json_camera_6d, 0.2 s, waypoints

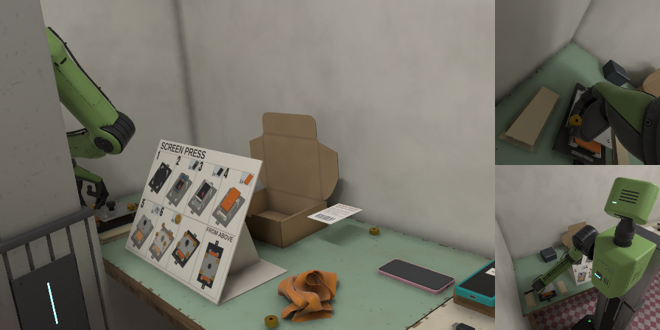R -478 124 1568, 7 97 22, 84 -17 51, 20, tips 15 29 124, 24 65 126, 6 64 125, -10 43 56. Base. Camera 528, -10 -96 -26
{"arm": {"position": [-0.478, 0.124, 1.568], "rotation": [-0.538, -0.150, 0.830, 0.841, -0.171, 0.514], "gripper": 0.020, "thumb": [0.015, 0.029, 0.124], "index": [0.024, 0.065, 0.126], "middle": [0.006, 0.064, 0.125], "ring": [-0.010, 0.043, 0.056]}, "base": [0.000, 0.000, 0.000]}

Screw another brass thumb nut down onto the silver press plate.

{"arm": {"position": [-0.478, 0.124, 1.568], "rotation": [-0.994, 0.081, 0.079, 0.061, -0.198, 0.978], "gripper": 0.022, "thumb": [0.014, 0.030, 0.124], "index": [0.024, 0.067, 0.125], "middle": [0.006, 0.065, 0.125], "ring": [-0.010, 0.043, 0.056]}, "base": [0.000, 0.000, 0.000]}
